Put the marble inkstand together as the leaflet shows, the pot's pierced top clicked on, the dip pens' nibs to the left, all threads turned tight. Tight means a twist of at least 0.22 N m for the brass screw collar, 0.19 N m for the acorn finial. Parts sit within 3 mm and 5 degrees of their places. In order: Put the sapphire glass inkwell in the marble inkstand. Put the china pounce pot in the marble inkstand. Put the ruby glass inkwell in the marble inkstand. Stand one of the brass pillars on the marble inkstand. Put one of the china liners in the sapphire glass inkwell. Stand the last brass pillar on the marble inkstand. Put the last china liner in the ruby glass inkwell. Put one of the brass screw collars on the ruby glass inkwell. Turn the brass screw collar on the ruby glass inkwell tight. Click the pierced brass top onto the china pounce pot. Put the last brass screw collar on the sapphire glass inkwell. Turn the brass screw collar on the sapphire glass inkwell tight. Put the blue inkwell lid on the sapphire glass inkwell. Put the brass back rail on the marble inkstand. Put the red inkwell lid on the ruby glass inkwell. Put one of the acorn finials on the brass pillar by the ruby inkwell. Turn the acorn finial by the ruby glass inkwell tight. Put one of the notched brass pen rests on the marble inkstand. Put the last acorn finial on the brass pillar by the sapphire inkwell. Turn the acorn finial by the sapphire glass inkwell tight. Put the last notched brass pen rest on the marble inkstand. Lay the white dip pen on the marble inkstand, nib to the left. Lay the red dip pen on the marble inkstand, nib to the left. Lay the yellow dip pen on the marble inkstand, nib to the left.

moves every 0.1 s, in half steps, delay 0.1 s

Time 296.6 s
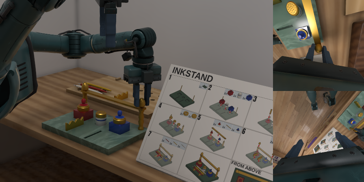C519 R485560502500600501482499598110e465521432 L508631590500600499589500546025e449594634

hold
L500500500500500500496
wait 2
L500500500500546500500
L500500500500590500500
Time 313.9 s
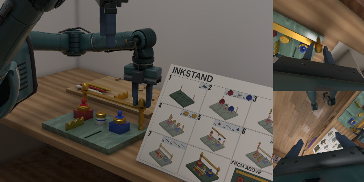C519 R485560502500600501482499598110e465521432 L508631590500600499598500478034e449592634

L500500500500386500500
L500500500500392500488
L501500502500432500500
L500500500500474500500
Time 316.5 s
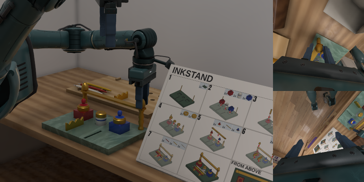C519 R485560502500600501482499598110e465521432 L508631591499600499456499410034e449589635

L500500500500500500500
hold
hold
L500500500500454500500
L500500500500408500500
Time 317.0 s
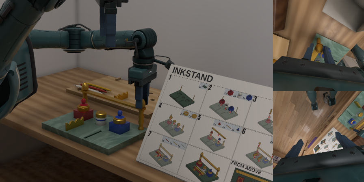C519 R485560502500600501482499598110e465521432 L508631591500600499466499406034e449589635

L499500498500388500500
L499500498500386500500
L498500501501384502500e500500500
L498500501501386502500
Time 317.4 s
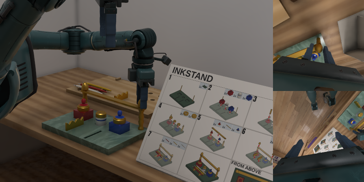C519 R485560502500600501482499598110e465521432 L508631590500600499544499410034e449591635

L500500500500386500500
L500500500500386500500
L500500500500384500500
L500502500501386502500
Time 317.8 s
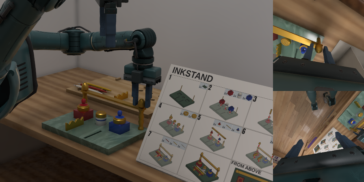C519 R485560502500600501482499598110e465521432 L508631591500600499596500472034e448592635

L499500498500386500500
L500500500500394500488
L500500500500430500500
L500500500500472500500
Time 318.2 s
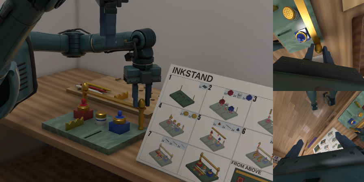C519 R485560502500600501482499598110e465521432 L508631591500600499592500539025e449594634

hold
hold
L500500500500502500496
hold
hold
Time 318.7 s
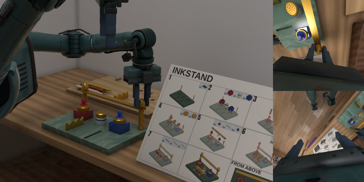C519 R485560502500600501482499598110e465521432 L508631591500600499591500541024e448594634

L500500500500544500500
L500500500500590500500
L500500500500612500500
L499500498502612499500
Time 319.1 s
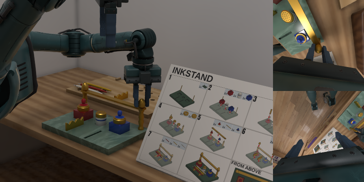C519 R485560502500600501482499598110e465521432 L508631591500600499600500501024e449593634

L499500498502612499500
L497500499500616500500
L497500499500614500500
L497500499500614500500
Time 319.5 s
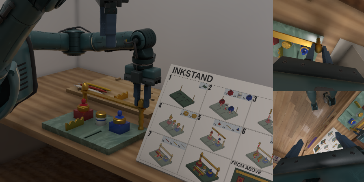C519 R485560502500600501482499598110e465521432 L509631590501600499570499428024e449591635

L496500501500614500500
L498500501500614500500
L497500502501612502500
L497500502500606500510
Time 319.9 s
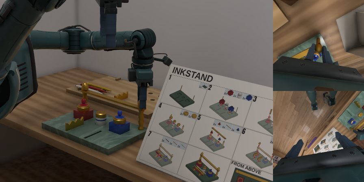C519 R485560502500600501482499598110e465521432 L508631590501600499496499400024e448590635

L497500502500568500509
L498500501500526500500
hold
hold
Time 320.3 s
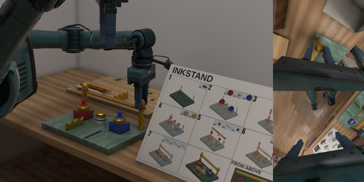C519 R485560502500600501482499598110e465521432 L508632590500600499457499410033e448590635

hold
hold
L501500502503454501500
L501500502503408501500
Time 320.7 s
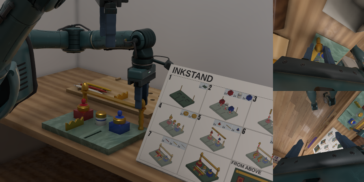C519 R485560502500600501482499598110e465521432 L508632591500600499467500405033e448590635

L500500500501388502500e502498499
L500500500500386500500
L500500500500386500500
L500500500500386500500
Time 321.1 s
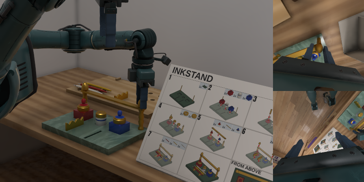C519 R485560502500600501482499598110e465520432 L508632591500600500546500411033e449590635

L502500499500386500500
L502500499500386500500
L500500500500386500500
L500500500500386500500
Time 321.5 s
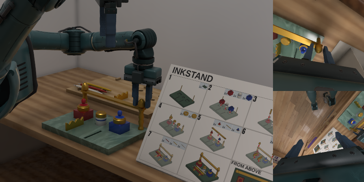C519 R485560502500600501482499598110e465520432 L508632591499600499596500474033e449592634

L500500500500386500500
L500500500501394502488
L500500500501430502500
hold
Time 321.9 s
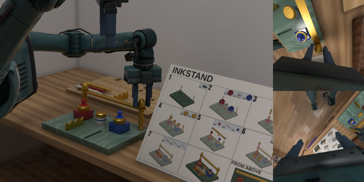C519 R485560502500600501482499598110e465520432 L508632590499600500591501541025e449593634

hold
L503498501499500498500
hold
hold
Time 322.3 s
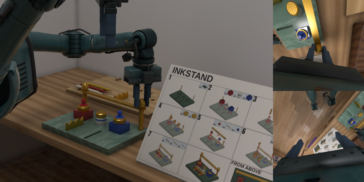C519 R485560502500600501482499598110e465520432 L508632590499600499590501543024e449594634

L503500501500546500500
L503500501500590500500
L501500502499612498500
L501500502499614498500
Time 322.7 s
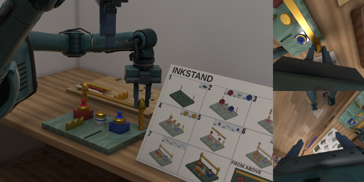C519 R485560502500600501482499598110e465520432 L508632590499600499600501494024e449593634

L500500500500614500500
L500500500500616500500
L500500500500614500500
L500500500500612500500
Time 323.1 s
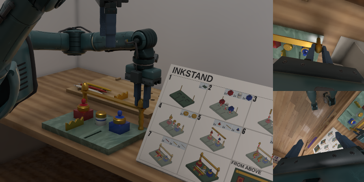C519 R485560502500600501482499598110e465520432 L508632590499600499564500423024e449591634

L498500501498614501500
L498500501498616501500
L498500501499614498500
L499500503499604498509
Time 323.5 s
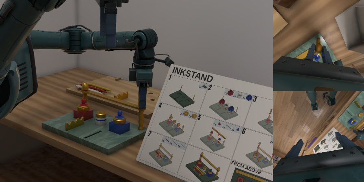C519 R485560502500600501482499598110e465520432 L508632590499600499488499401024e449590635

L499500503500568500500
L499500503498526501500
hold
L500500500500500500500
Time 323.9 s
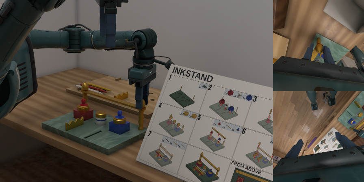C519 R485560502500600501482499598110e465520432 L508632591499600499459498409033e449589635

hold
hold
L499500498500454500500
L499500498502408499500
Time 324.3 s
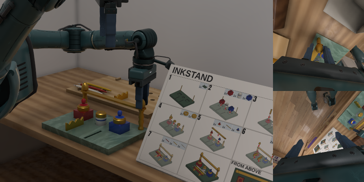C519 R485560502500600501482499598110e465520432 L508632591499600499469499405033e449590635

L500500500502388499500
L500500500502386499500
L500500500500386500500e502500499
L500500500500384500500
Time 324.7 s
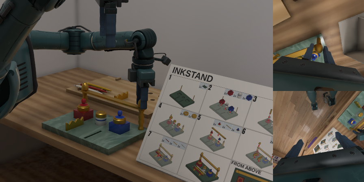C519 R485560502500600501482499598110e465521432 L508632590500600500548500412033e449591635

L500498500500386500500
L499500498500386500500
L499500498500384500500
L500500500500384500500
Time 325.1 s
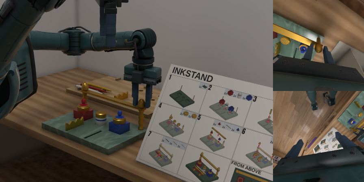C519 R485560502500600501482499598110e465521432 L508632590500600499597500475033e449592634

L502498499500386500500
L502500499500394500488
L500502500500430500500
hold
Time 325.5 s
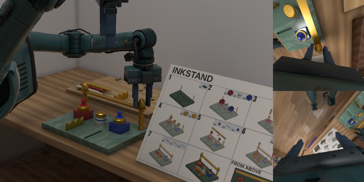C519 R485560502500600501482499598110e465521432 L508631590500600499590500544025e449594634

hold
hold
hold
L500500500500542500500
L500500500500584500500
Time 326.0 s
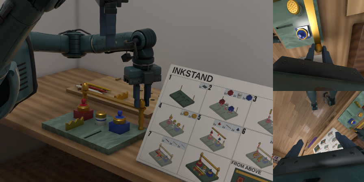C519 R485560502500600501482499598110e465521432 L508631590500600499593500536024e449594634

L500500500500606500500
L500500500500608500500
L500500500500606500500
L500500500500608500500
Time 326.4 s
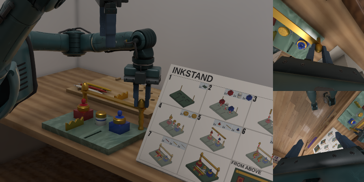C519 R485560502500600501482499598110e465521432 L508632590500600499593500462024e449592634

L500500500500608500500
L501500502500606500500
L501500502500608500500
L501500502500600500509
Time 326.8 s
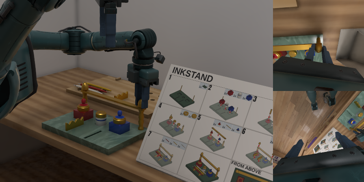C519 R485560502500600501482499598110e465521432 L508632590499600499540500408024e449591635

L501500502502564499500
L500500500500526500500
hold
L500500500500500500500
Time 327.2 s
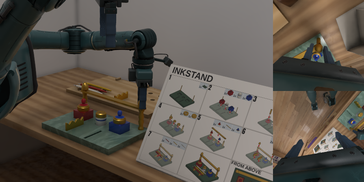C519 R485560502500600501482499598110e465521432 L508632590500600500512500401033e449590635

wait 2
L500500500500458500500
L500500500500418500500
L500500500500400500500
L500500500500398500500e500500500
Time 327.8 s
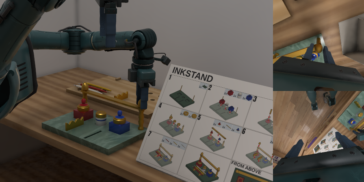C519 R485560502500600501482499598110e465521432 L508632590500600500547500412033e449591634

L499502498500398500500
L500502500500404500488
L500500500500438500500
hold
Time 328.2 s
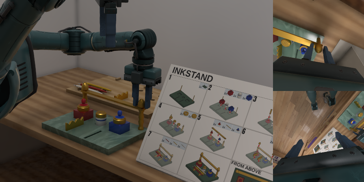C519 R485560502500600501482499598110e465520432 L508632590500600500593500462029e449592634

hold
hold
hold
L500500500500526500500
L500500500500546500510
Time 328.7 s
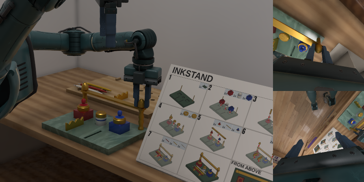C519 R485560502500600501482499598110e465520432 L508632590500600500594500465024e449592634

L500500500500538500509
hold
hold
hold
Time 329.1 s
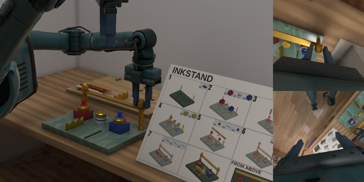C519 R485560502500600501482499598110e465520432 L508632590500600500584500446033e449591634

hold
L498500501500474500500
L498498501500454500488
L500498500500462500500
hold
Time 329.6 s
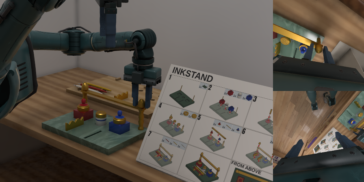C519 R485560502500600501482499598110e465520432 L508632590500600499593500463025e449592634

hold
hold
L497500499498500501496
hold
hold
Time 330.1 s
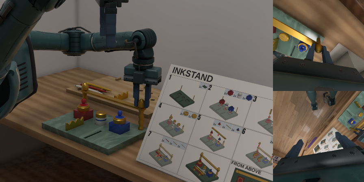C519 R485560502500600501482499598110e465520432 L508632590500600499594500466024e449592634

L498500501500526500500
L498500501500548500510
L498500501500538500509
hold
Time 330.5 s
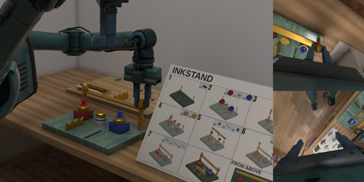C519 R485560502500600501482499598110e465520432 L508632590500600499585500448024e449591635

hold
hold
hold
hold
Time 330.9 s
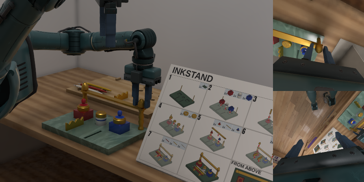C519 R485560502500600501482499598110e465520432 L508632591500600499584500446033e448591635

hold
L501500497501476502500
L501500497503454501488
L502500499502462499500
hold
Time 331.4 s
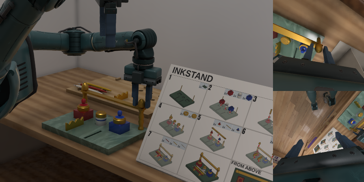C519 R485560502500600501482499598110e465520432 L508632590499600500593501464029e449592634

hold
hold
L500500500500500500496
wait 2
L500500500500526500500
L500500500500548500510
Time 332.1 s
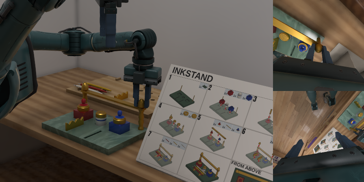C519 R485560502500600501482499598110e465520432 L508632590500600500594500465025e449592634

L500500500500538500509
hold
hold
hold
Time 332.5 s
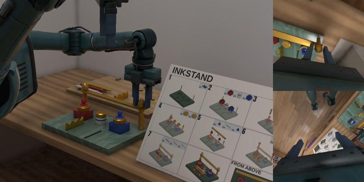C519 R485560502500600501482499598110e465520432 L508632590500600500584500445034e449591634

hold
L501500502498474501500
L501500502498454501488
L501502502500464500500
L500500500500484500500
